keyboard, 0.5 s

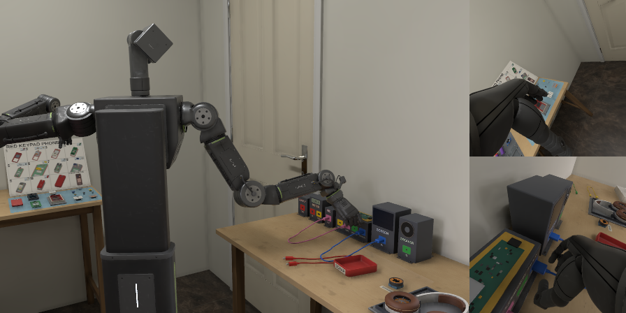R 430 558 1564, 31 89 33, 49 14 -86, 19, tips 13 18 90, 14 61 92, 6 37 58, -8 34 51, -18 33 46. L -722 279 1848, 0 100 0, -2 0 -100, 81, tips 13 10 103, 18 -89 104, 3 -90 105, -11 -90 102, -24 -88 86. Base. Camera 623, 0 18 98, 100 2 0

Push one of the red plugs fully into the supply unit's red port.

R> a33 r31 w102 k4 q26 l7 x1 index 0 -1 0 middle 0 0 1 ring 0 -1 1
